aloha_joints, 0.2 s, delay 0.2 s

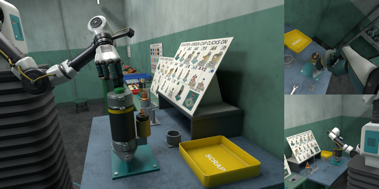R joints 30 8 92 -34 -109 69, 485 -394 250, 7 -5 -100, 5 -100 5, 2, tips 16 36 124, 23 53 125, 6 55 124, -10 40 62, -21 39 56. Torso joints 446. Base. Camera 460 -960 361, 17 95 -25, 98 -20 -7
[0.520, 0.148, 1.610, -0.596, -1.909, 1.209, 0.03, 0.016, 0.036, 0.124, 0.023, 0.053, 0.125, 0.006, 0.055, 0.124, -0.010, 0.040, 0.062, -0.021, 0.039, 0.056, 0.446, 0.000, 0.000, 0.000]

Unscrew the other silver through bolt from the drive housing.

[0.309, 0.366, 1.930, -0.093, -1.664, 0.673, 0.00, 0.016, 0.046, 0.121, 0.023, 0.048, 0.123, 0.006, 0.052, 0.123, -0.010, 0.040, 0.058, -0.021, 0.040, 0.053, 0.446, 0.000, 0.000, 0.000]
